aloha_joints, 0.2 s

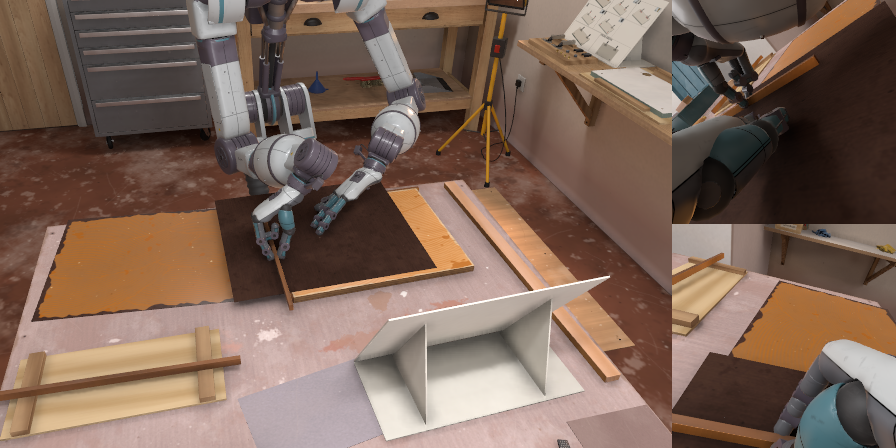R joints 25 -2 -12 109 -43 -115 109, 587 -237 801, 31 -7 -95, -34 -94 -4, 0, tips 21 45 153, 25 69 155, 9 54 83. L joints 18 30 -32 118 44 -54 -34, 476 18 739, 18 -13 -97, -36 91 -19, 35, tips 72 -128 91, 38 -177 119, 6 -190 126. Torso joints 510. Base. Camera 1664 -586 1678, -74 35 -57, 42 91 2
[0.309, 0.529, -0.556, 2.067, 0.768, -0.944, -0.599, 0.30, 0.072, -0.128, 0.091, 0.038, -0.177, 0.119, 0.006, -0.190, 0.126, 0.444, -0.030, -0.206, 1.905, -0.751, -2.007, 1.907, 0.00, 0.021, 0.045, 0.153, 0.025, 0.069, 0.155, 0.009, 0.054, 0.083, 0.510, 0.000, 0.000, 0.000]

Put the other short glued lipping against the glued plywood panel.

[0.326, 0.518, -0.571, 2.057, 0.722, -1.004, -0.572, 0.17, 0.072, -0.128, 0.092, 0.038, -0.170, 0.127, 0.007, -0.178, 0.138, 0.452, -0.036, -0.202, 1.916, -0.761, -2.018, 1.888, 0.00, 0.022, 0.056, 0.150, 0.026, 0.058, 0.151, 0.009, 0.053, 0.080, 0.509, 0.000, 0.000, 0.000]
